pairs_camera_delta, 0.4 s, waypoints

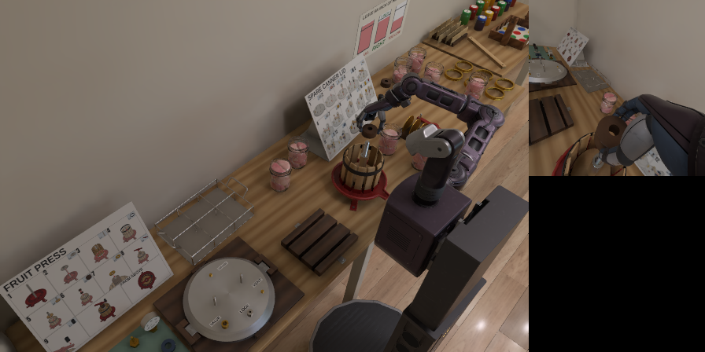R 363 -160 1535, -10 88 46, -96 -21 18, 45, tips 13 10 104, 21 67 106, 5 67 105, -8 34 51, -18 34 46. Base. Camera 1331, 0 -68 -74

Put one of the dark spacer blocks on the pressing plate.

position x=-1 y=+18 z=+14 rotation rx=-0.5 ry=-0.2 rz=+0.2 grip=-15 thumb thumb_x=+0 thumb_y=+5 thumb_z=+0 index index_x=+0 index_y=-2 index_z=+0 middle middle_x=+0 middle_y=-2 middle_z=+0 ring ring_x=+0 ring_y=+0 ring_z=+0 little little_x=+0 little_y=+0 little_z=+0 | base forward=+0 left=+0 turn_left=+0.0
